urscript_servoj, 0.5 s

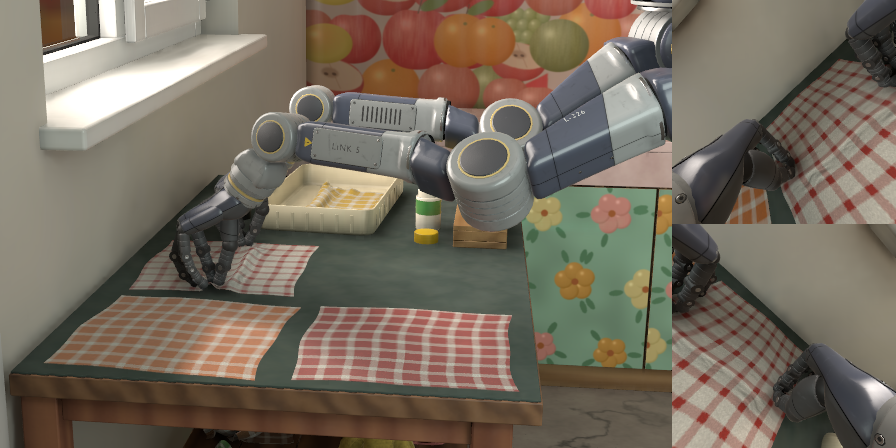R joints -24 67 46 37 -36 -57 -10, 736 -87 796, 1 0 -100, 99 10 1, 0, tips 15 34 123, 20 44 124, 4 54 124, -13 47 121, -27 49 109. L joints 8 69 -57 38 41 -56 18, 736 105 796, 1 0 -100, -99 14 -1, 6, tips 15 -36 125, 21 -47 125, 4 -67 125, -13 -47 122, -28 -49 109. Torso joints 479. Base. Camera 370 1571 1278, 12 -96 -26, -99 -13 0
servoj([-0.4141, 1.1660, 0.8093, 0.6492, -0.6274, -0.9889, -0.1734]) # right
rq_move(255) # right
set_thumb([0.015, 0.034, 0.123]) # right
set_index([0.020, 0.044, 0.124]) # right
set_middle([0.004, 0.054, 0.124]) # right
set_ring([-0.013, 0.047, 0.121]) # right
set_little([-0.027, 0.049, 0.109]) # right
servoj([0.1424, 1.2056, -0.9883, 0.6586, 0.7079, -0.9709, 0.3144]) # left
rq_move(238) # left
set_thumb([0.015, -0.036, 0.125]) # left
set_index([0.021, -0.047, 0.125]) # left
set_middle([0.004, -0.067, 0.125]) # left
set_ring([-0.013, -0.047, 0.122]) # left
set_little([-0.028, -0.049, 0.109]) # left
set_torso([0.479])
set_base([0.000, 0.000, 0.0000])

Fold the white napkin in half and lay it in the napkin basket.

servoj([-0.4198, 1.1757, 0.8051, 0.6705, -0.6261, -1.0155, -0.1784]) # right
set_thumb([0.016, 0.041, 0.122]) # right
set_index([0.020, 0.041, 0.122]) # right
set_middle([0.004, 0.053, 0.124]) # right
set_ring([-0.013, 0.047, 0.122]) # right
set_little([-0.028, 0.050, 0.109]) # right
servoj([0.1478, 1.2158, -0.9833, 0.6761, 0.7067, -0.9922, 0.3179]) # left
rq_move(255) # left
set_thumb([0.016, -0.050, 0.122]) # left
set_index([0.021, -0.044, 0.123]) # left
set_middle([0.004, -0.064, 0.124]) # left
set_ring([-0.013, -0.051, 0.122]) # left
set_little([-0.028, -0.053, 0.109]) # left
set_base([0.000, 0.000, -0.0001])
